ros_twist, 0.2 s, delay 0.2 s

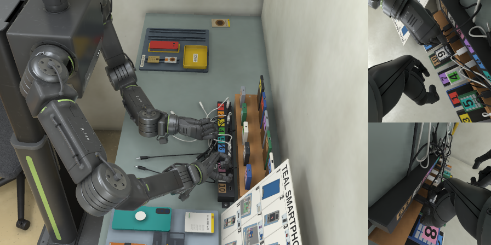R 555 -145 63, 94 5 -34, -6 100 0, 13, tips 14 21 90, 14 58 91, 5 36 62, -8 34 55, -17 32 50. L 489 -35 139, 79 60 -14, -62 77 -17, 13, tips 14 -22 90, 14 -57 91, 5 -36 62, -8 -34 56, -18 -33 50. Base. Camera 492 -991 1109, -7 70 -71, 99 11 0

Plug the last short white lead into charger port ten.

right_twist: {linear: {x: -0.083, y: -0.005, z: 0.029}, angular: {x: 0.00, y: 0.00, z: 0.00}}
right_gripper: {position: 0.013}
right_thumb: {thumb_x: 0.000, thumb_y: 0.000, thumb_z: 0.000}
right_index: {index_x: 0.000, index_y: 0.000, index_z: 0.000}
right_middle: {middle_x: 0.000, middle_y: 0.000, middle_z: 0.000}
right_ring: {ring_x: 0.000, ring_y: 0.000, ring_z: 0.000}
right_little: {little_x: 0.000, little_y: 0.000, little_z: 0.000}
left_twist: {linear: {x: 0.000, y: 0.000, z: 0.000}, angular: {x: 0.00, y: 0.00, z: 0.00}}
left_gripper: {position: 0.013}
left_thumb: {thumb_x: 0.000, thumb_y: 0.000, thumb_z: 0.000}
left_index: {index_x: 0.000, index_y: 0.000, index_z: 0.000}
left_middle: {middle_x: 0.000, middle_y: 0.000, middle_z: 0.000}
left_ring: {ring_x: 0.000, ring_y: 0.000, ring_z: 0.000}
left_little: {little_x: 0.000, little_y: 0.000, little_z: 0.000}
cmd_vel: {linear: {x: 0.000, y: 0.000}, angular: {z: 0.00}}
